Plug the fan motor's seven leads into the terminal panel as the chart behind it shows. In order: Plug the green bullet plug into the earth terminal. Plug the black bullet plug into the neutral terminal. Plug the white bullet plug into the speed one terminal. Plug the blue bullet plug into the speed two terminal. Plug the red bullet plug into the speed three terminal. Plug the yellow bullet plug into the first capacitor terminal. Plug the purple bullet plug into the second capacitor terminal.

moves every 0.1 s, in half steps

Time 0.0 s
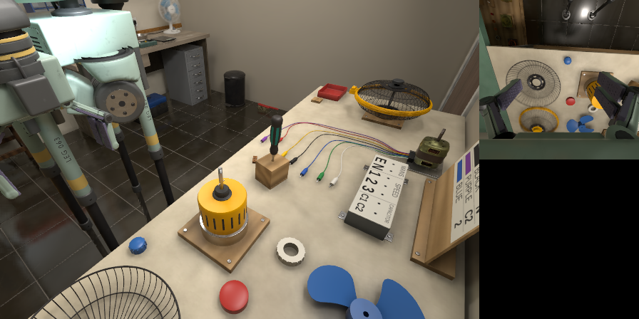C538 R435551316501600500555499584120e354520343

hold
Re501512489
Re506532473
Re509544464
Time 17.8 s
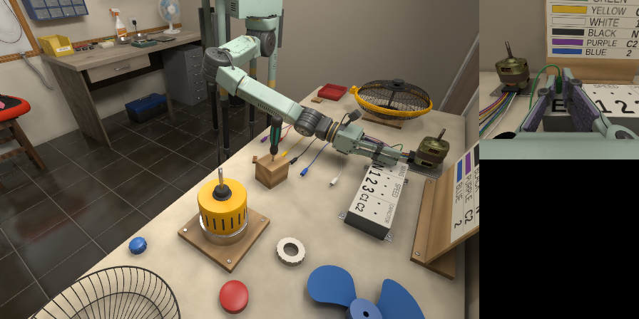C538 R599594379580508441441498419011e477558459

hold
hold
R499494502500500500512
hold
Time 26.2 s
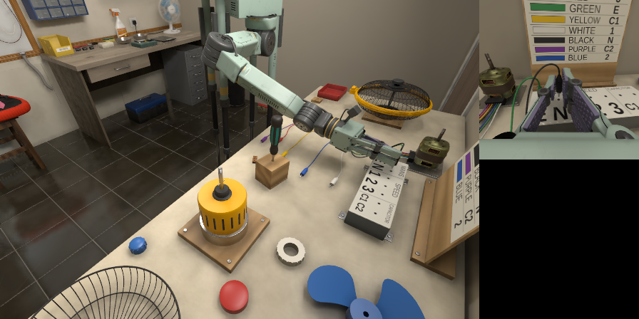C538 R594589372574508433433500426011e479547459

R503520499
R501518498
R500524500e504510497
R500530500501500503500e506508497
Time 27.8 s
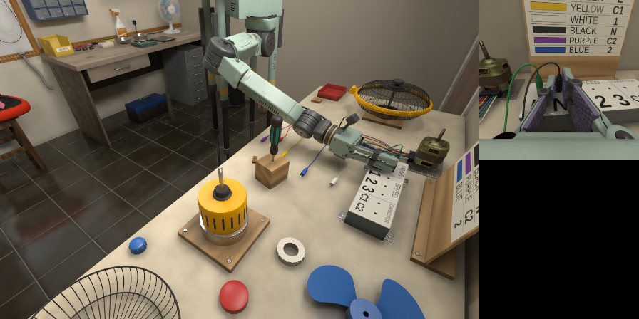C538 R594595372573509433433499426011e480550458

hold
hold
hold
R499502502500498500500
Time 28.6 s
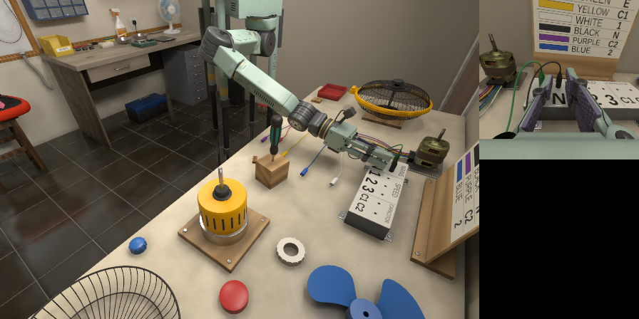C538 R590592375576518437439488422023e477541461

R488482505494474556500
R493484501493472558500
R490488497495472559500
R493490496495474559500
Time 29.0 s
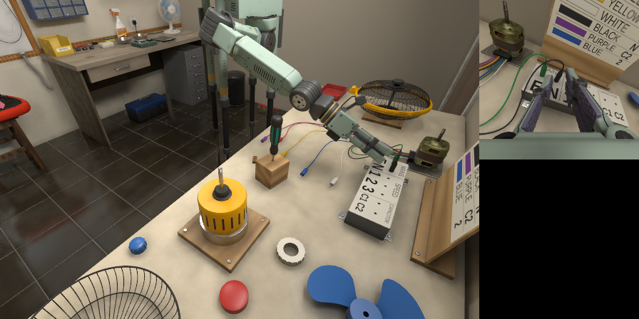C538 R588589376573546450464464414023e479530463

R493490496494474561500
R495492497495472559500
R491494495496472557500e550486484
R486498492499472556505e552498481
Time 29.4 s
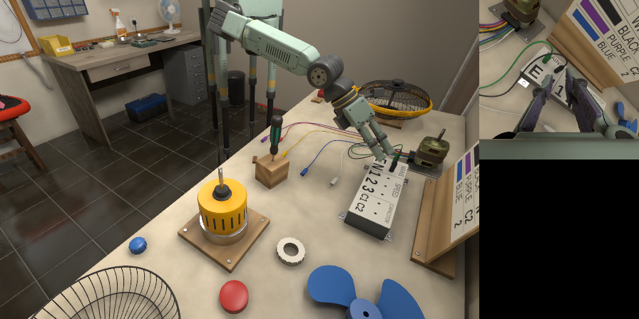C538 R586587375557572461500453412023e488525461

R475504491501470553500
R462512490504464550500
R450522491511462547500
R445528492515462547500
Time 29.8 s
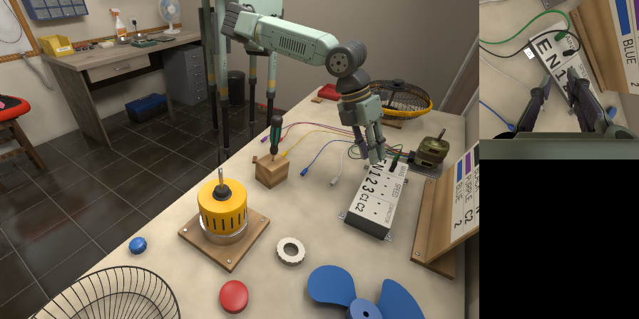C538 R579589373536590475537462415028e498527456

R446532495514462549500
R448536499513464551500
R452538501512470545500
R458538502508476539500
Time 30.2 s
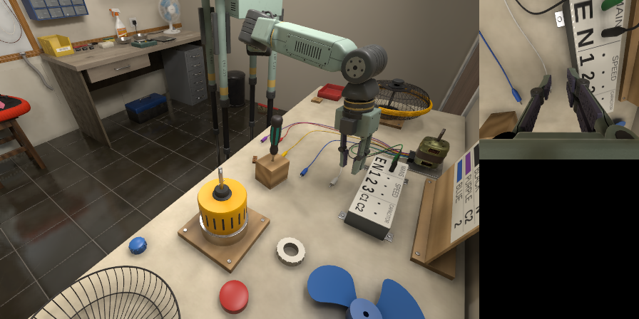C538 R569596373508599490566487426028e512531453

R467538502507482529500
R480532503504488518500
R490518501501494510500
R496506500
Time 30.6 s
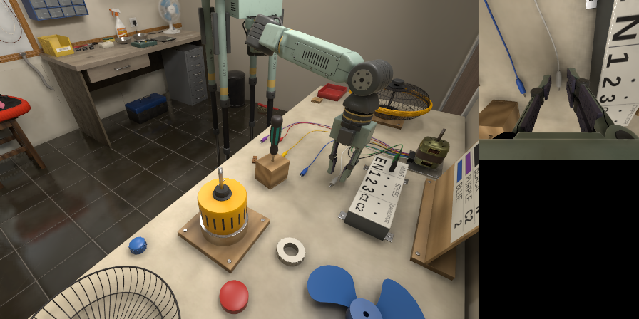C538 R564602373495600494574500433028e516534452

hold
hold
hold
R500510500
R500520500500498500500
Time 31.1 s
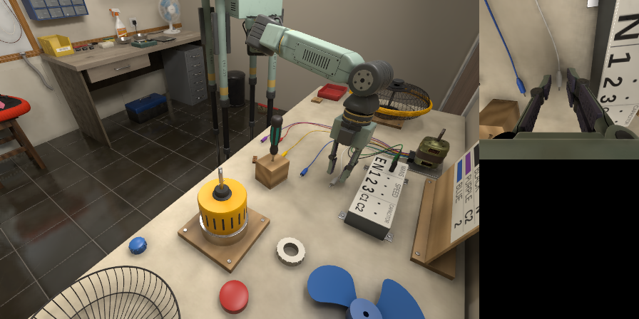C538 R563603373494600494574500433028e517534452

R498526499
R499522497500498500472
R500514500
R500506500
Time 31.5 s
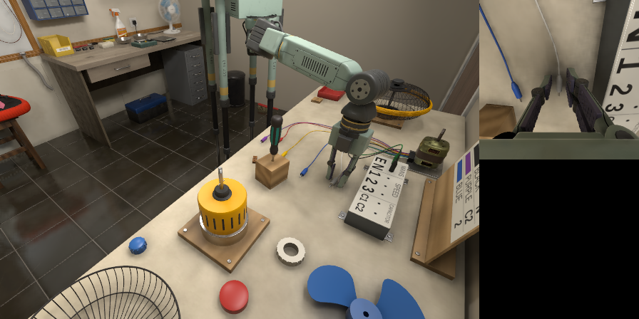C538 R563607373494600494575500434023e516536451

hold
hold
R500502500
hold
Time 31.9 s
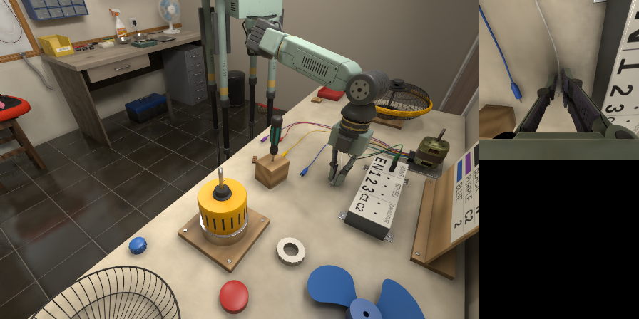C538 R563607373494600494575500434011e516536451

hold
R502478496497506489500
R503456490495514479500
R504446484491522467500
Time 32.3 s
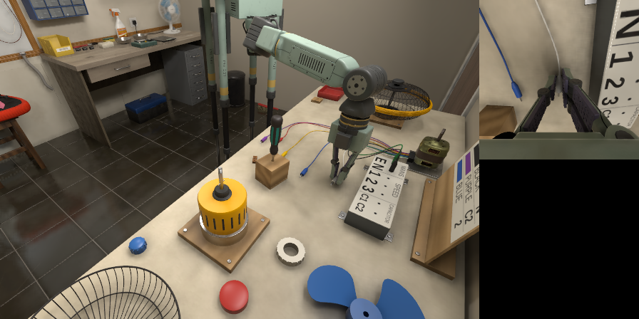C538 R564603372500600492572494430011e513534452

R507458483491528458500
R507468483489534453500
R508474486491536450500
R511480488491538450500
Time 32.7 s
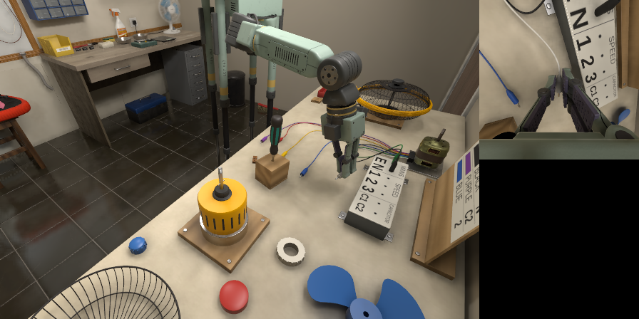C538 R565596369527594482549470418011e498532455

R513482489493540450500e427502521
R516484491497540455500
R519482490499544456500
R523482492502544460500
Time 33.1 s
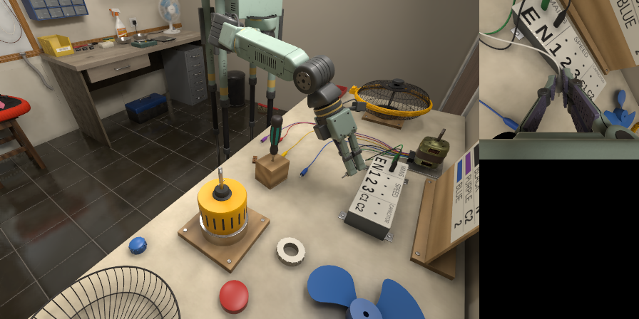C538 R568592366549581467510457410011e485533459

R526482494502544460500
R527484497503540458500
R530486500503538454500
R529488502500532450500
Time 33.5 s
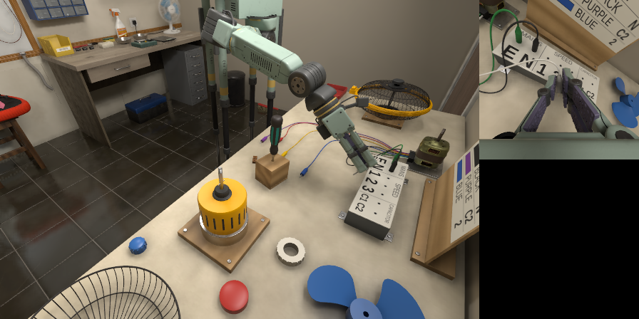C538 R574589366559565452471462412011e480530462

R528490504498526449500
R525492505497522448500
R526494503497518448500
R528496504497514448500
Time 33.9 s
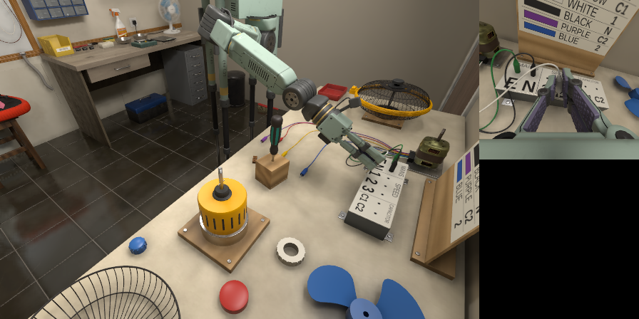C538 R579587366570540441445476420011e478529463

R529500502497512448500
R530502500497512452500
R533504498497510460500
R531508494498506471500
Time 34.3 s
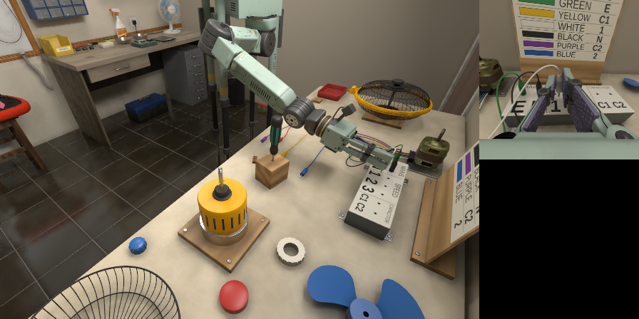C538 R586587366574515434434495425011e478539460

R524512490497504480500
R514510492
R505504496499500497500
hold
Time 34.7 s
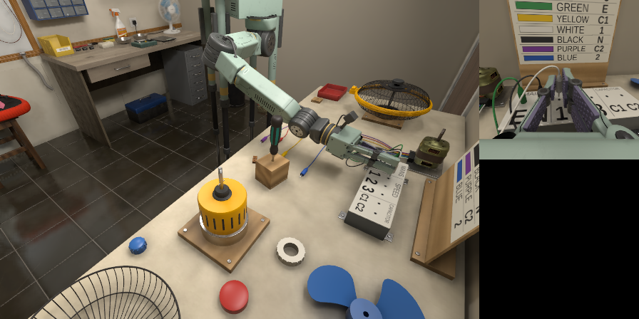C538 R589589365574508433433500426011e480547458

hold
hold
R500506500
R500512500499500502500
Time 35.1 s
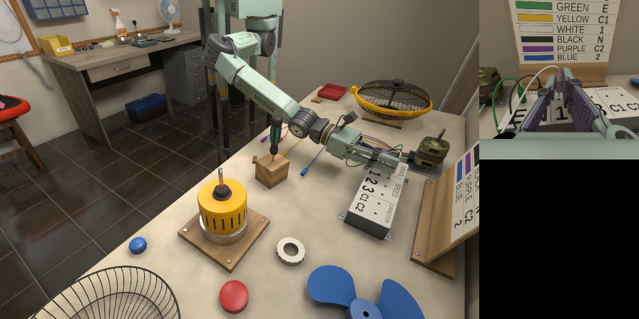C538 R589590365574508433433500426011e480548458

R500518500
R500520500
R500524500501500503500
R500534500503500504500
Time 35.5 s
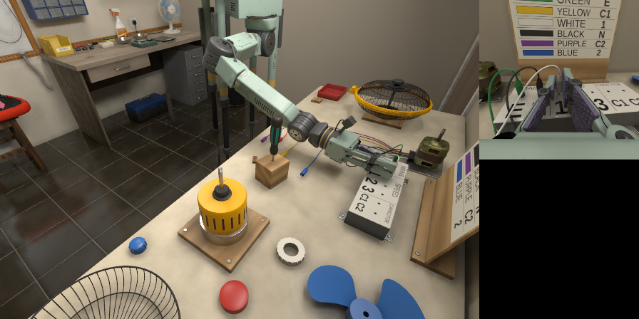C538 R589593365574508433433499426011e480550458

R500532500504500505500
R500536500506500506500
R500530500
R500528500
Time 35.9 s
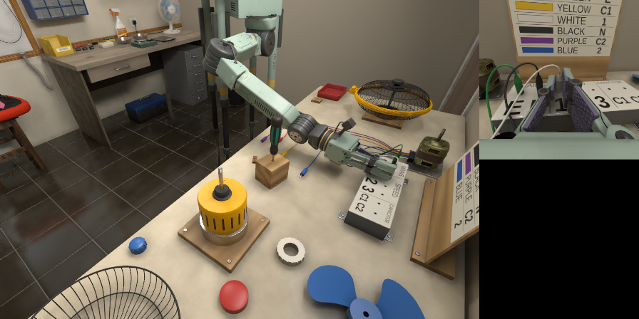C538 R589594365574508433433498426011e480551458

R500518500505500503500
R500506500502500501500
R500502500
R500498500
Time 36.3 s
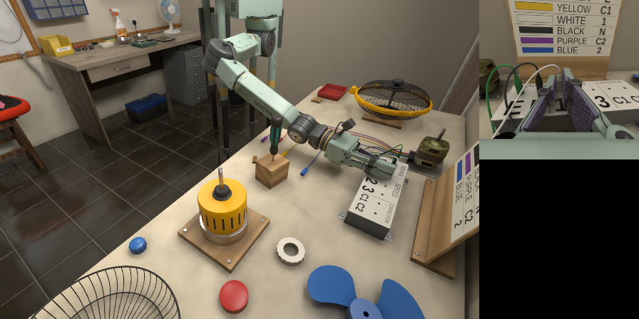C538 R589594365574508433433499426011e480551458

hold
R500498500500500500500
hold
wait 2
R500498500500500500512
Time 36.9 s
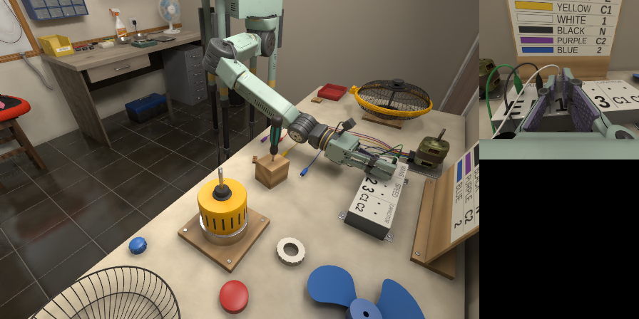C538 R589594365574509433433499426011e480551458

hold
hold
hold
R498500504
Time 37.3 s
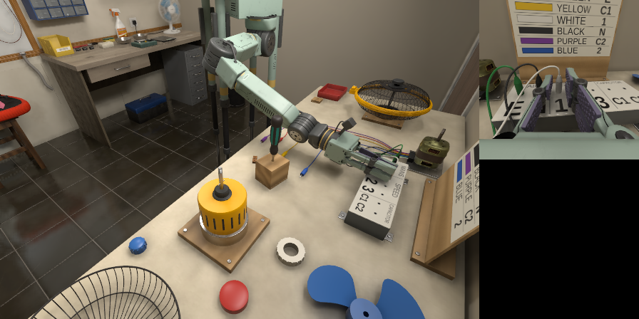C538 R589594365574509433433499426023e480550458

R486492513499496511500
R473484524496494523500
R469478524496490537500
R475476520496486548500
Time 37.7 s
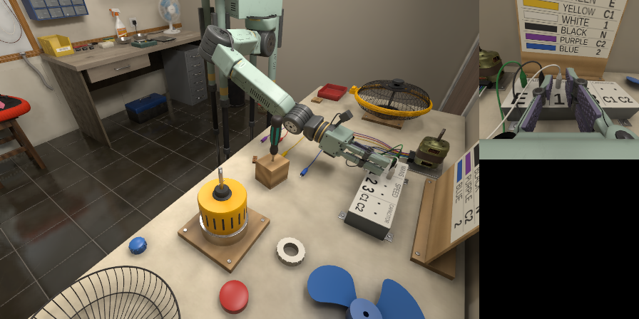C538 R585591369574518436437488424023e477540461

R483478511495482554500
R486478508496482557505
R486484504498482558500
R488484505497480560500
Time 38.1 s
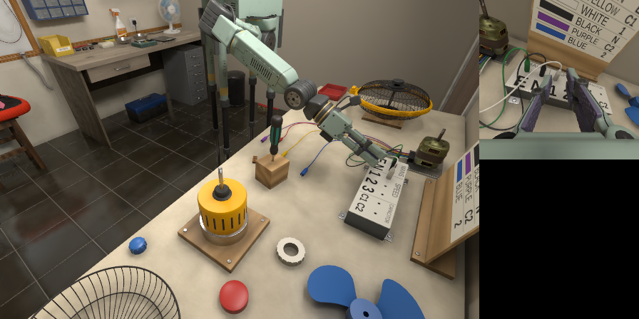C538 R581587371569546444457464417028e480525464

R484488505496478557500
R483490506496476557500e508504493
R476494507499474556500e504522489
R467500509499472552500e506518489
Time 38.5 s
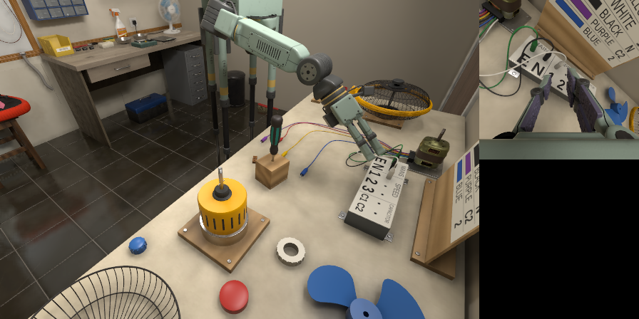C538 R578585372554570453489450414028e481525463

R457506513502466547500
R449510518504462546500
R442518518508458543500
R442522518509458542500
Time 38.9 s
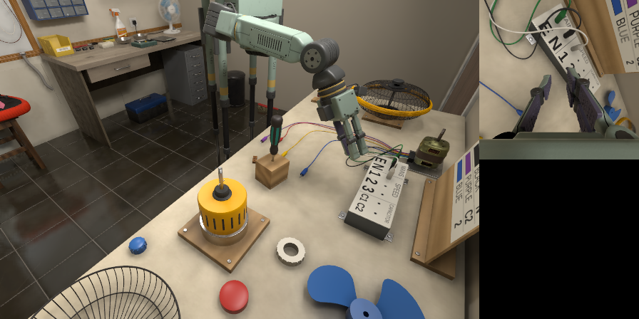C538 R569586375541584465522453415028e483526462

R442528518511458543500
R445528520513458543500
R445532520514460544500
R443538521514464544500
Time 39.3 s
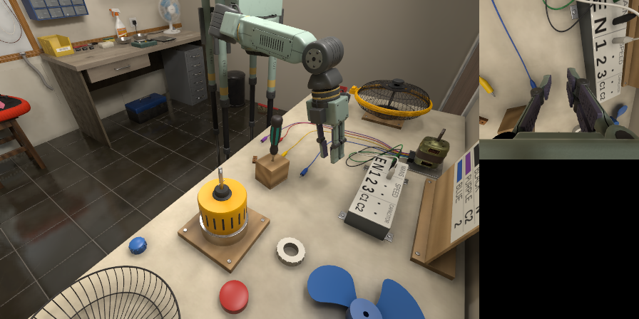C538 R556592379519597484562475426028e488527460

R445540520512470541500
R453540520509476533500
R465534513505484523500
R481528510503490515500
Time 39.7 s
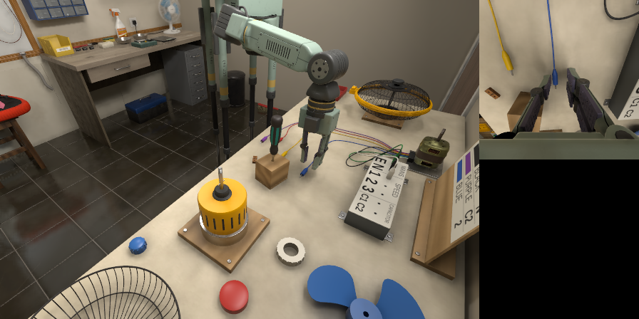C538 R546600383498600492578497438028e491528458

R491516504502494508500
R497508501
R500502500
hold
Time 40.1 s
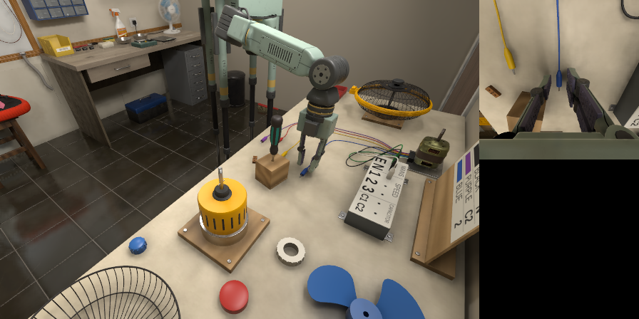C538 R545603384495600493580500440028e492528458

hold
R500508500
R500518500500498500500
R500524500
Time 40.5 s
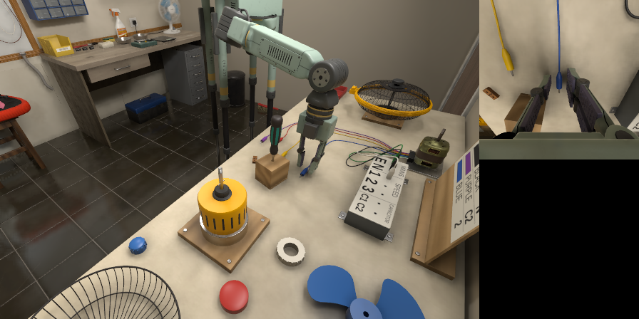C538 R545605384495600493580500440028e492529457

R500520500500498500472
R500512500
R500506500
hold
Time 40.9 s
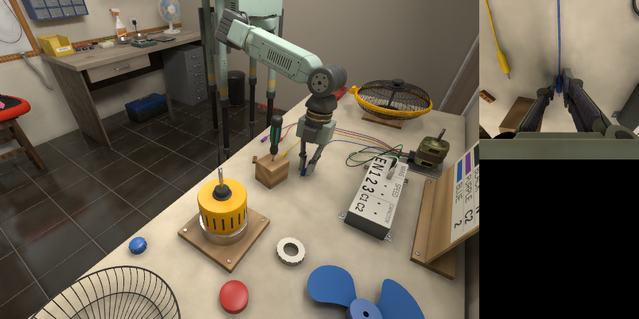C538 R545607384495600493581500441012e492530457

hold
hold
hold
hold
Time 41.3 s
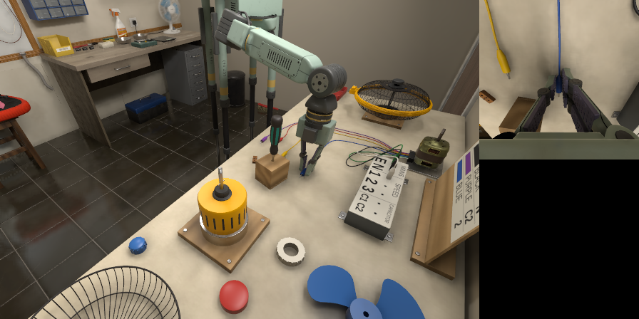C538 R545607384495600493581500441011e492530457

R507476492500506491500
R513452484502514480500
R520444472503522465500
R529456464504526456500
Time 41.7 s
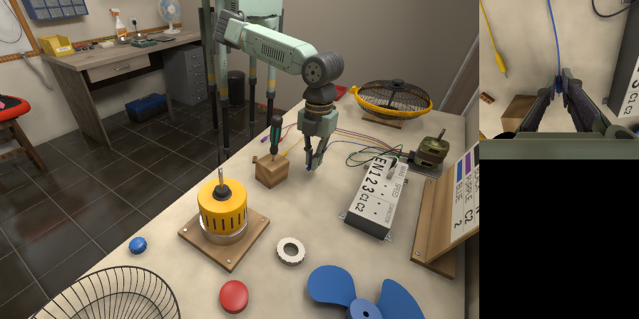C538 R547599381507600494574491434011e490531458

R534468459504532452500
R539470458504536452500
R548470454502542455500
R558468452498544462500
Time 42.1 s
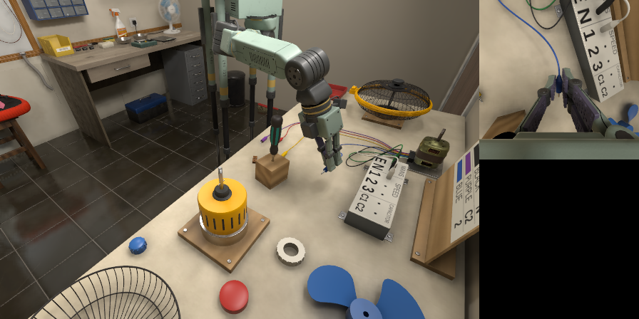C538 R557592371540591489545471416011e488537456

R568470455491544470500e501496503
R568470460486546472500e494484506
R557478472486542467500e475490512
R540486481489538457500
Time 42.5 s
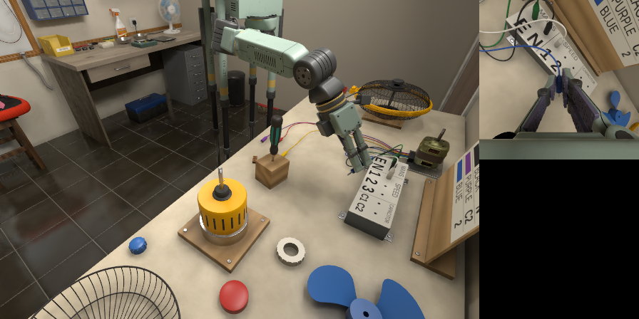C538 R570587363553579468509458410011e488536457

R526494489494534453500
R522496494497532448500
R523496496498530446500
R520498497499530447500
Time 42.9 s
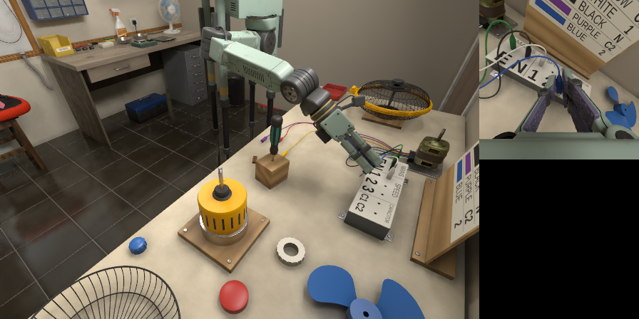C538 R574586361567559454477458412011e477542461

R517500498501530448500
R517500498500528450500
R517502498501524453500
R517502498502522455500
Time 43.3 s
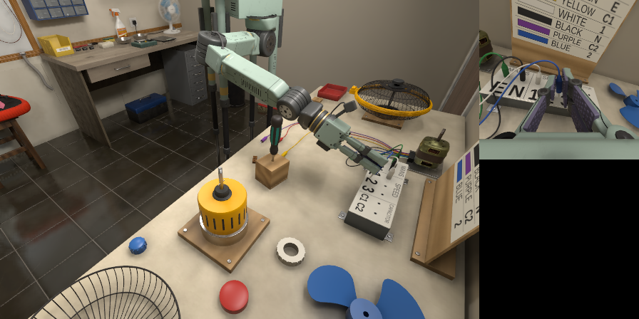C538 R578586361573531439445475421011e473545462

R517504498502522460500
R518504496502520462500
R520506493502518467500
R517508489502516471500
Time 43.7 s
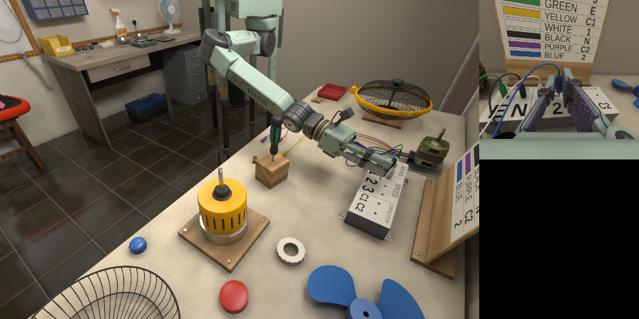C538 R581587360570514430430492429011e476544460

R517510489503512479500
R512510491501508485500
R508508493
R502502496499502497500
